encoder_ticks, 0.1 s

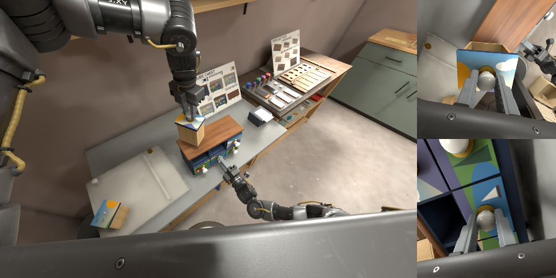R joints 13 26 -79 79 48 10 132, 483 -100 90, 87 49 0, -5 9 -99, 26. L joints 116 2 -112 88 -70 27 138, 528 34 412, -1 1 -100, -61 -79 0, 26. Torso joints 908. Base. Camera 124 -6 795, 59 -5 -81, -8 -100 0
2191,2340,1154,2949,2592,2157,3551,26,3369,2067,770,3052,1255,2355,3621,26,908,0,0,2048

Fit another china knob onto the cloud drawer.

2191,2338,1155,2947,2592,2159,3556,0,3328,2014,777,2974,1242,2337,3834,0,909,0,0,2048
